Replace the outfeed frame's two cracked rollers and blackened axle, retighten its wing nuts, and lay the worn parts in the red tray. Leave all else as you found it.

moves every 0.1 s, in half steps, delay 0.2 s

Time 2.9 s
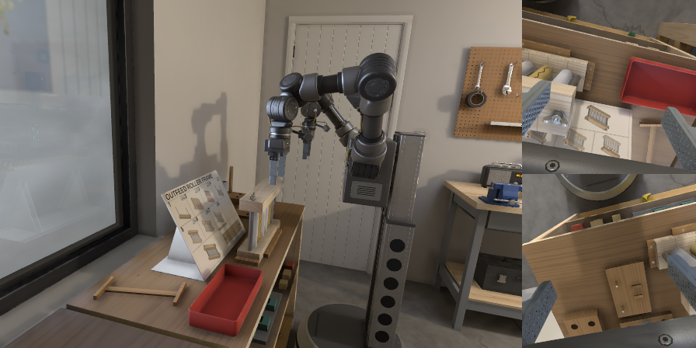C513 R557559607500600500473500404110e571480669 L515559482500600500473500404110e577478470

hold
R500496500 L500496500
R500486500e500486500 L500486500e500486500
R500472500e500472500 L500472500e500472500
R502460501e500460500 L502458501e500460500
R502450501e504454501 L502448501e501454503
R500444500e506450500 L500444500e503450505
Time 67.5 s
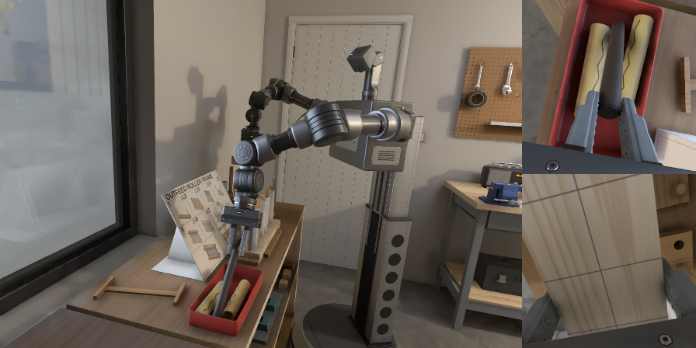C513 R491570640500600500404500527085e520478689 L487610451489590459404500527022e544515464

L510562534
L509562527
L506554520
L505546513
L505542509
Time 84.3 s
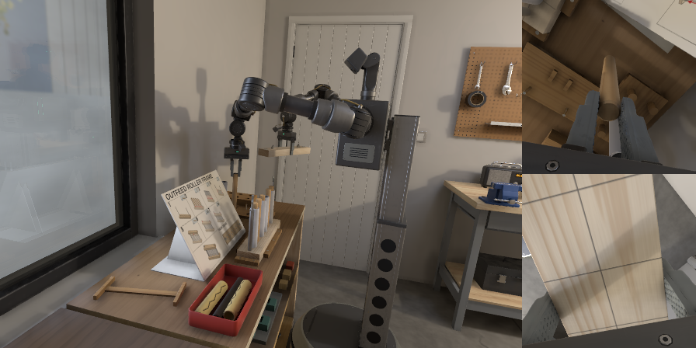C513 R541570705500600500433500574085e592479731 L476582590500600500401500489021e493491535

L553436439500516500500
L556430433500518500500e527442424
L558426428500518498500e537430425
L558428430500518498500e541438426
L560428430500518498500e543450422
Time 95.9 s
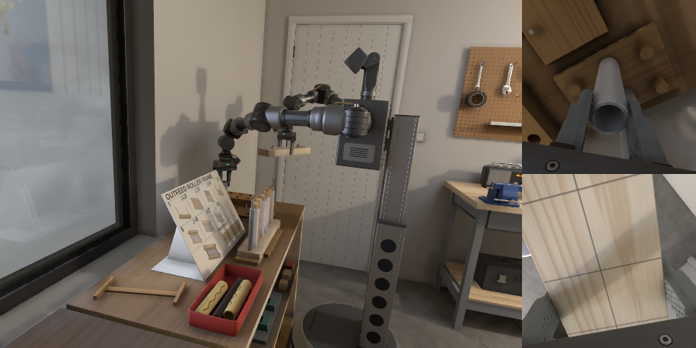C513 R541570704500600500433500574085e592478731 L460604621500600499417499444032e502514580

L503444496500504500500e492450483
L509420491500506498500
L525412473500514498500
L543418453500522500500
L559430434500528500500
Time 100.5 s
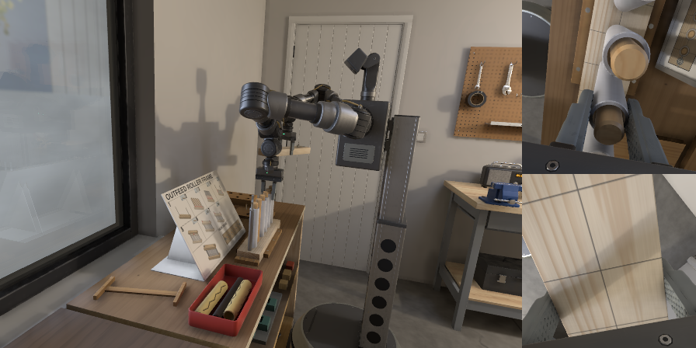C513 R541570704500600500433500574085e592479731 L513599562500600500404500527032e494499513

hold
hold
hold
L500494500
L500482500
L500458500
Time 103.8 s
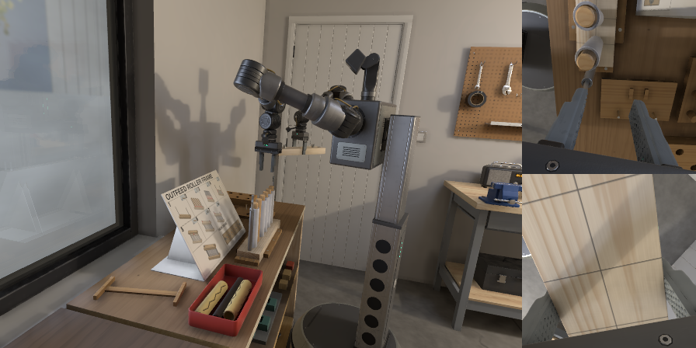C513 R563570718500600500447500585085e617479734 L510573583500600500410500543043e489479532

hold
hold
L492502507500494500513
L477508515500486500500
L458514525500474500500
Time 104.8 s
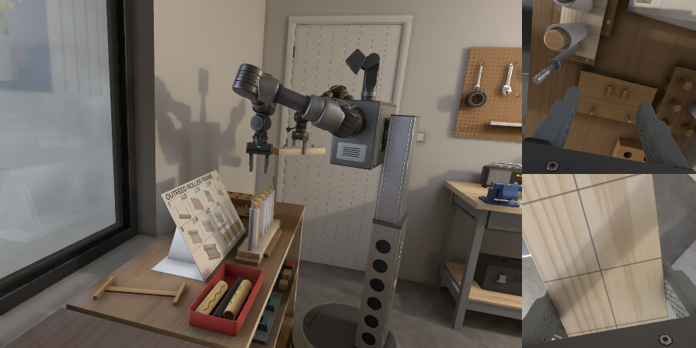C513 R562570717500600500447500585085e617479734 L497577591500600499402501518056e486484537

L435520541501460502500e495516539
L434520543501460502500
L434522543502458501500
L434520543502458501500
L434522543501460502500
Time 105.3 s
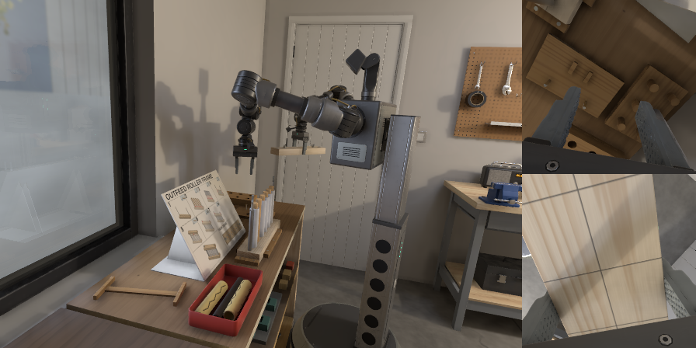C513 R563570717500600500447500585085e617479734 L481582602500600499402500483056e485489547

L434522543500460500500
L434520543501460502500
L434520543501460502500e507526563
L434520543501460502500e511528570
L434520545501458502500e515534577
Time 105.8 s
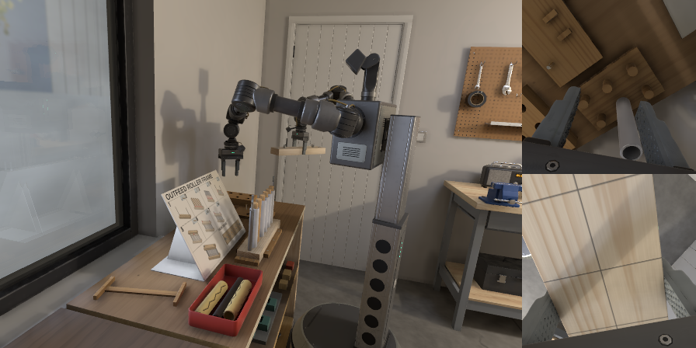C513 R563570718500600500447500585085e617479734 L464588612500600499414500449056e485496561

L434522543501458502500e522540587
L437522540501462502500e528548592
L452516534501470502500
L466510525501480502500
L481504514501490502500
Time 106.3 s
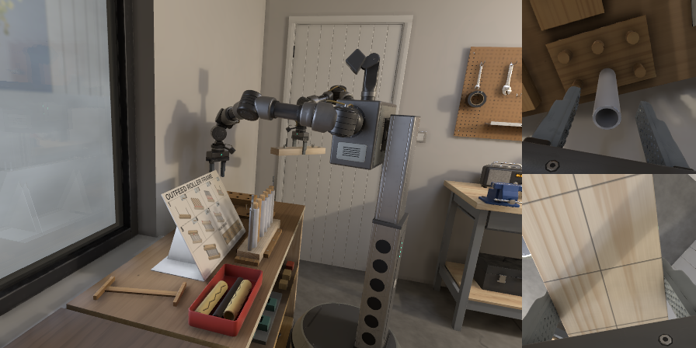C513 R563570718500600500447500585085e618479734 L448593623500600499436500423056e491507583

L493502504501496502500
hold
hold
L499506498
L502516499
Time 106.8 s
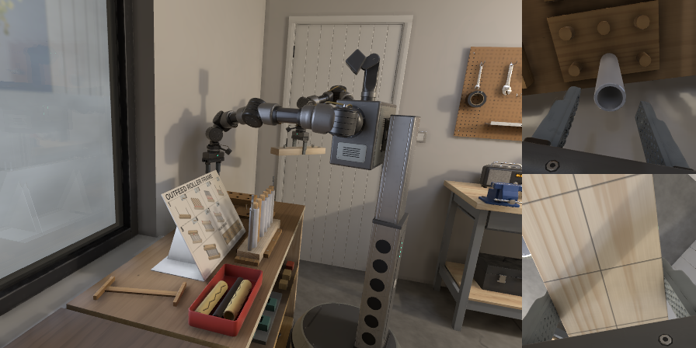C513 R563570718500600500447500585085e618479734 L444594625500600500442500419056e494510588

L502530499
L502538499
L501536498
L499526498
L499514498
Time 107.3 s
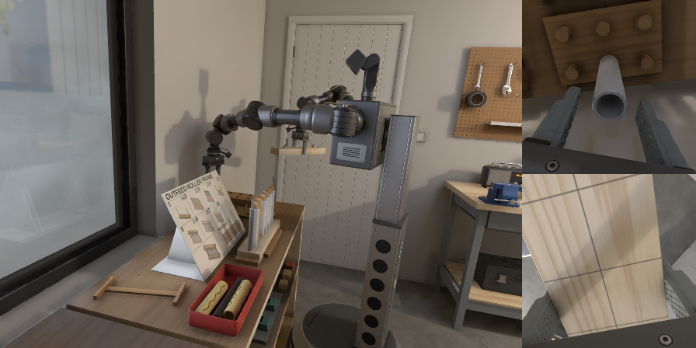C513 R563570718500600500447500585085e618479734 L445601625500600500442499419056e494515589

hold
hold
hold
L501498498500500500467
hold
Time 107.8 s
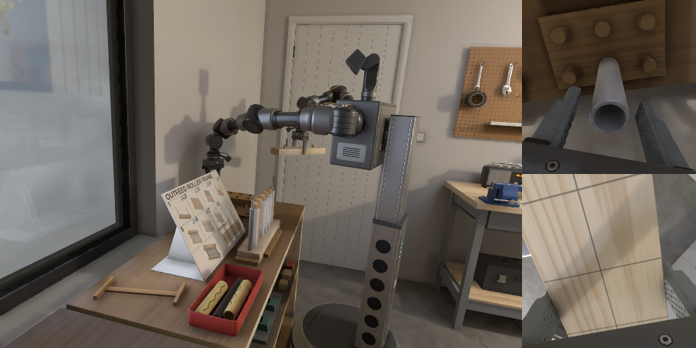C513 R563570718500600500447500585085e618479734 L445603625500600500442499419056e495517590

hold
L500500500
hold
hold
L502492499
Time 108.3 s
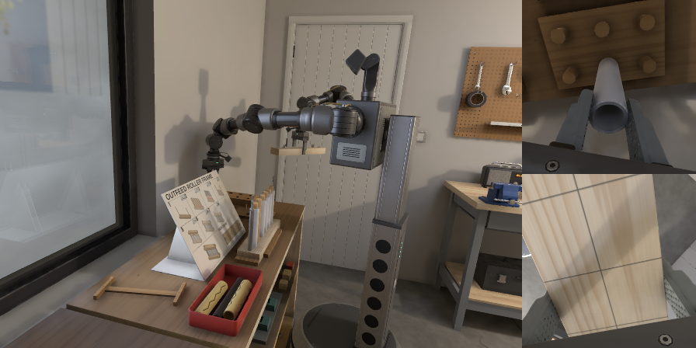C513 R563570718500600500447500585085e618479734 L445603625500600500442499419032e495517590

L502480499
L499456498500502500500
L501430498500504500500
L506406498500508500500
L512390498502516499500
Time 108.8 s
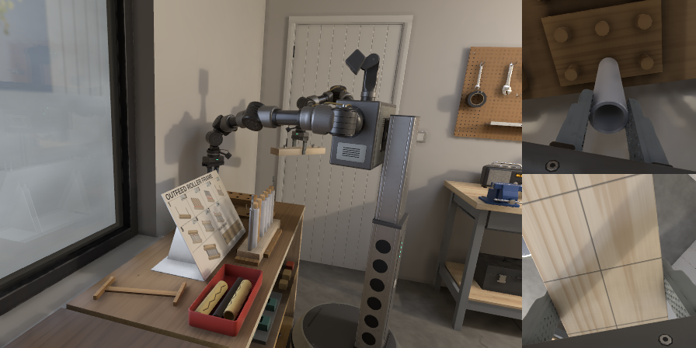C513 R562570718500600500447500585085e618479734 L444596625500600499441499420032e494511588

L520386498500522500500
L524388497499526498500e505408475
L527386498499528498500
L528386496499530498500
L529386498500530500500e525412486
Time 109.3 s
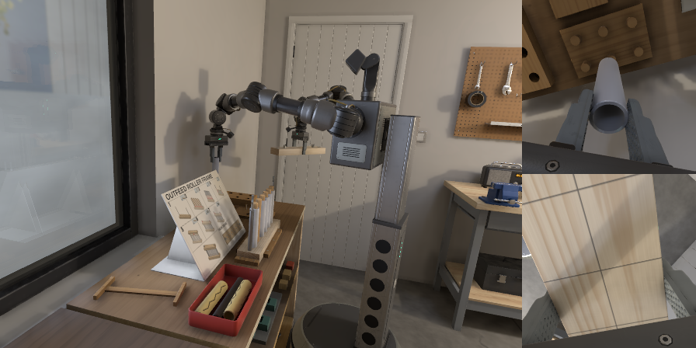C513 R563570718500600500447500585085e617479734 L449568625500600500427500432032e494489582

L528386496500530500500e531412493
L526392496500528500500e535420500
L524398497500526500500e541426504
L520418498500520500500e536442508
L514442498500514500500e527460506
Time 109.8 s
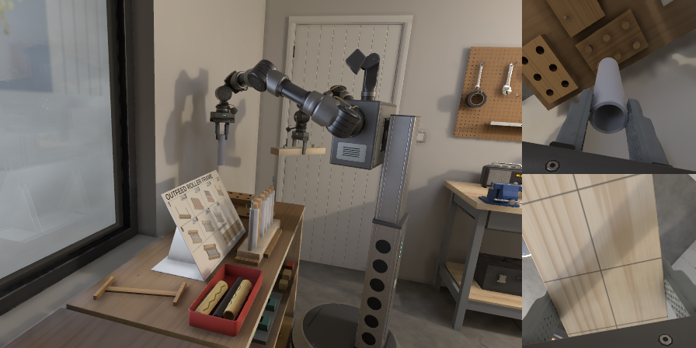C513 R563570718500600500447500585085e617479734 L455541624500600500412500452032e501469580

L508468498500508500500
hold
hold
hold
hold
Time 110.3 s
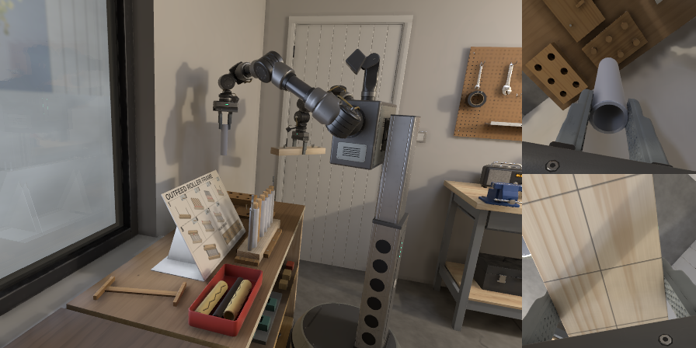C513 R563570718500600500447500585085e617479734 L457533624500600500409500459032e505463580

hold
hold
L501498498
L501498498
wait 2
L502498499 B500500503
B500500510
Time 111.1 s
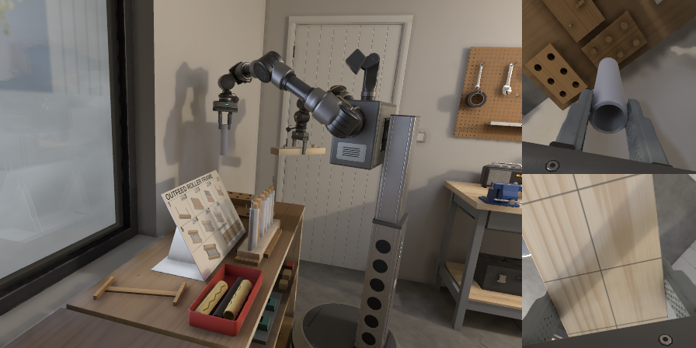C513 R563570718500600500447500585085e617479734 L457533624500600500409500459032e505463580

B500500522
L498500494 B500500534
R496494495 B500500545
R496494493 L498500490 B500500554
B500500564
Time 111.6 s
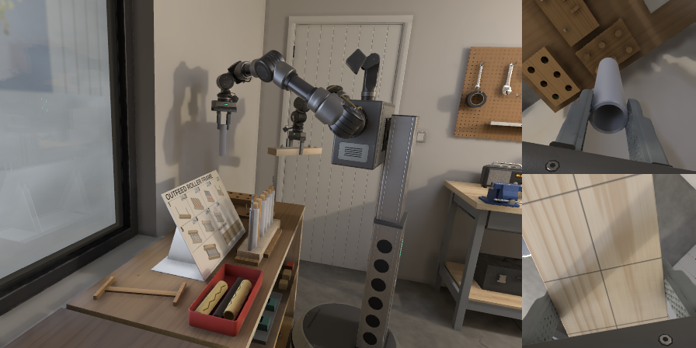C513 R553570713500600500441500581085e604479733 L455533612499600500412499452032e506463569

R499496496 B500500570
B500500575
B500500579
L502498496 B500500580
B500500580
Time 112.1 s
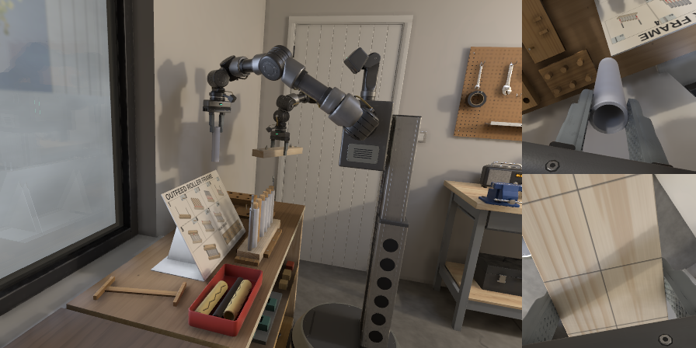C513 R524570690500600500423500563085e566479722 L454533568499600500427500432032e515463538

B500500578
B500500575
B500500570
B500500563
B500500554
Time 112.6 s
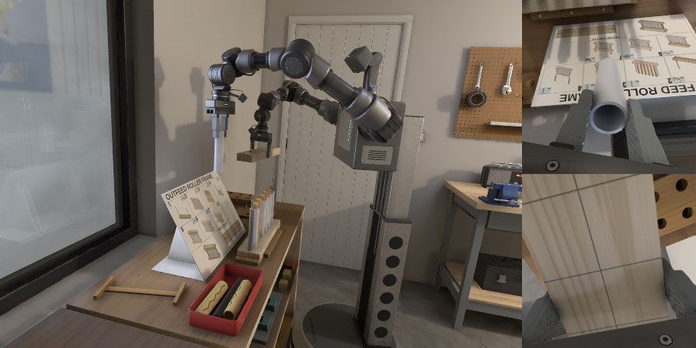C513 R499570656500600500408500539085e531479699 L467533519500600500449500414032e533463508

L501498503 B500500544
R503496503 B500500534
L502498505 B500500522
L502498505 B500500510
R502496505 L499498506
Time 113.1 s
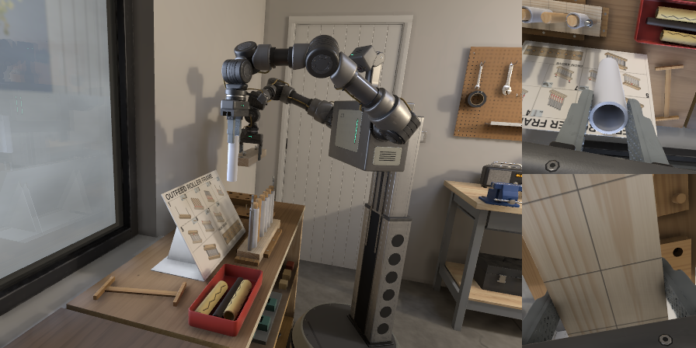C513 R489570634500600500403500523085e516479684 L480533493500600500465500406032e546463495

L500498504
hold
hold
hold
L507502504500508500500
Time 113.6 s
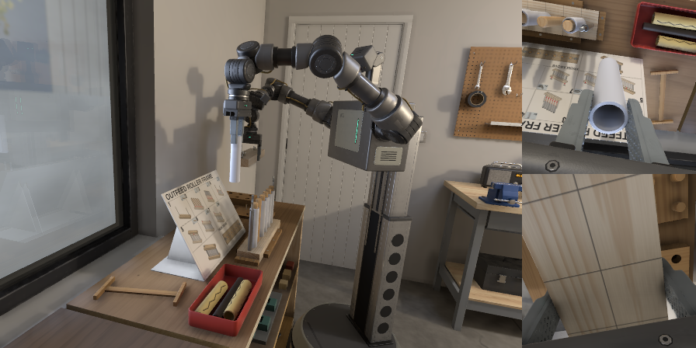C513 R489570633500600500402500522085e515479684 L481533493500600500465499406032e546463496

L511504513500516500500
L514508524500526500500
L519510528500532500500
L522512530500538500500
L524512531500538500500
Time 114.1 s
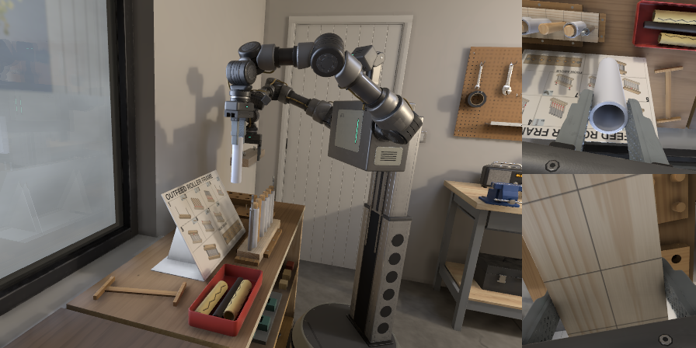C513 R489570633500600500402500522085e515479684 L483534496500600500453499411032e548461493

L522512530500540500500
L523512533500540500500
L523512533500540500500
L523512533500538500500
L522512530501538498500
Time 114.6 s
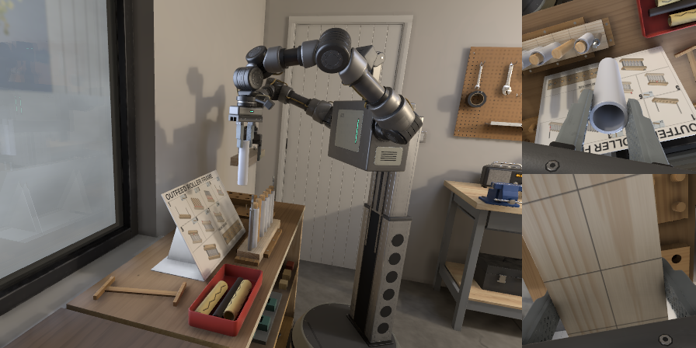C513 R489570633500600500402500522085e515479684 L488538504499600499426499432032e551459490

L522514530501538498500e503502490
L522514530502540501500
L522514530500540500500
L522512530500538500500
L523512533500538500500
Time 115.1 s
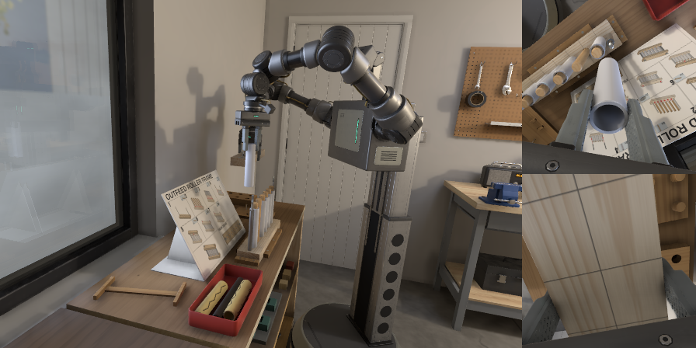C513 R489570633500600500402500522085e515479684 L493541512499600500408499461032e552458488

L523512533500538500500
L523512533501540498500
L521514529501538498500
L520516527500538500500
L518524526500540500500
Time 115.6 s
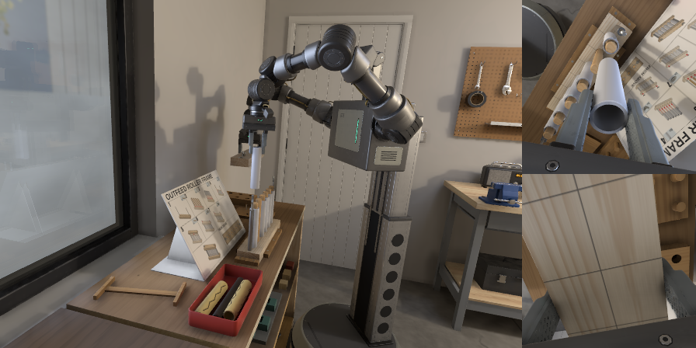C513 R489570633500600500402500522085e515479684 L499545520500600500400500494032e552458489

L515530522500538500500
L512534516500530500500
L506530506500520500500e494508503
L502518501
hold
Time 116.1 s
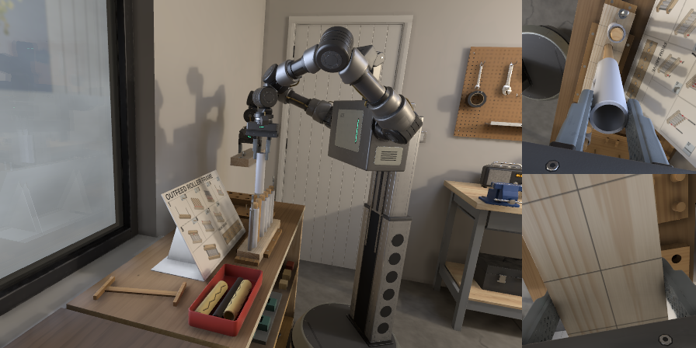C513 R489570633500600500402500522085e515479684 L502552525500600499403500524032e550460490

hold
hold
L503508499
L502518496
L502528496500502500500
L501534498
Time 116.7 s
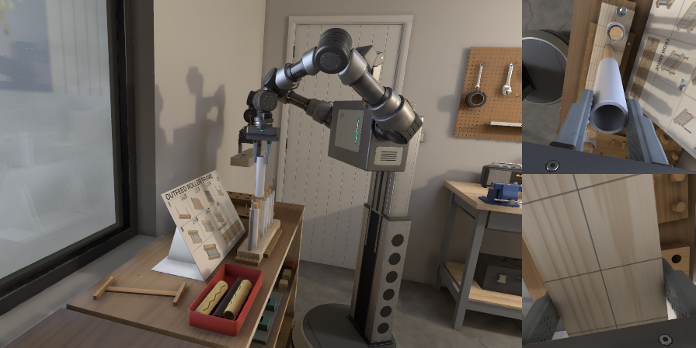C513 R489570633500600500402500522085e515479684 L502555525500600500403500526032e550461490

L501552498
L500572500
L501594498e466574484
L501604498
L501608498
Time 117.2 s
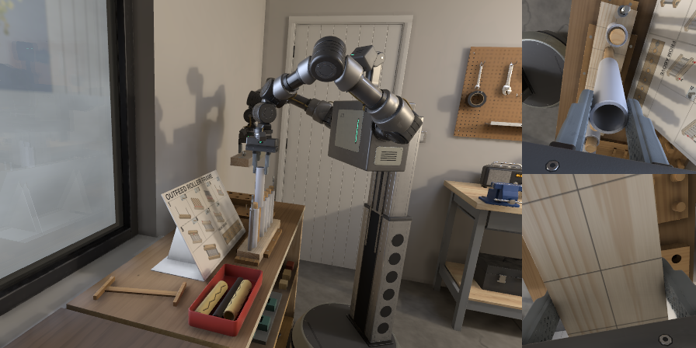C513 R489570633500600500402500522085e515479684 L502568525500600499404500527032e544471488

L502604501e471588491
L502584501e478578490
L503564499e486554497
L503542499e492530502
L503530499e495524502
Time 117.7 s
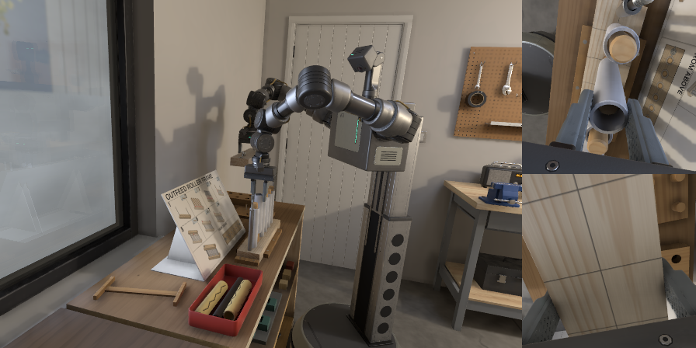C513 R489570633500600500402500522085e515479684 L502593525500600500404500527032e537491487

L500514500
hold
hold
hold
R505496487 L503498499500500500511
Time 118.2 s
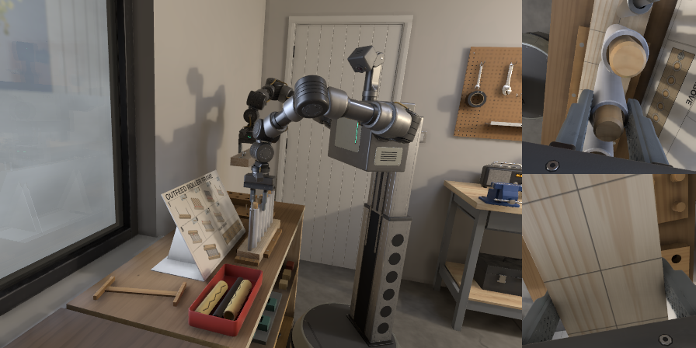C513 R489570633500600500402500522085e515479684 L502598525500600500404500527032e536494487

R508496473
R511494454 L501488498
R512494443 L501474498
R513494439 L501450498
R514494440500502500500 L501430494500500500507
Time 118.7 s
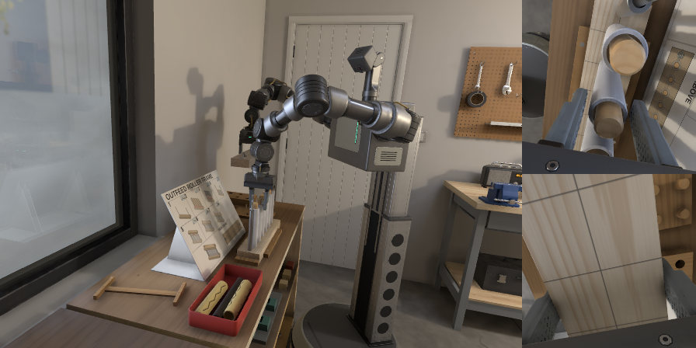C513 R490570625500600500402500522085e513478678 L502596525500600499404500527043e537492487

R514494440 L495416479
R515494438 L491416459
R515494435 L483424434e533448468
R514494437 L480436419e533456468
R514496437 L477442412
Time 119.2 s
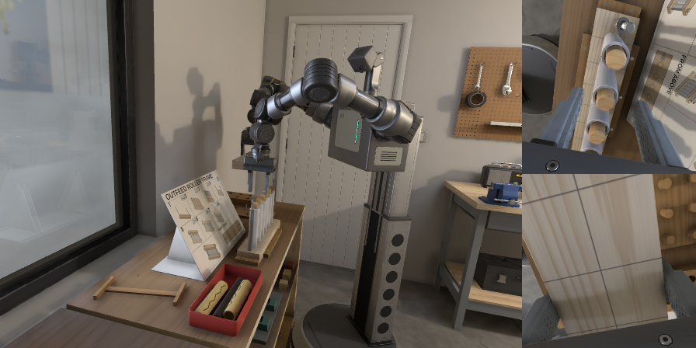C513 R494569610500600500403500523085e509478665 L500577518500600499404500527050e543480482

R514496437e495494443 L477444412e527484462
R514494440499502502500e497492442 L477444412
R514494440e498494444 L479444413
R515494438e500496445 L479448421
R513494439 L482454431
